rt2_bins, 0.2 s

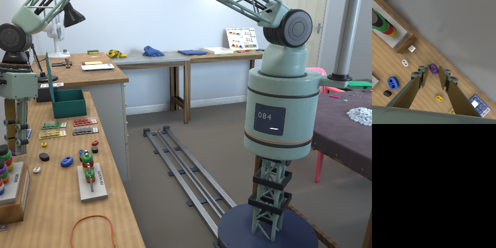R 854 -578 56, 17 0 -99, 0 -100 0, 35. Base. Camera 1313 403 485, -77 -53 -35, -57 82 0

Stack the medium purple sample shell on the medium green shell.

0 124 162 143 127 127 136 229 128 128 128
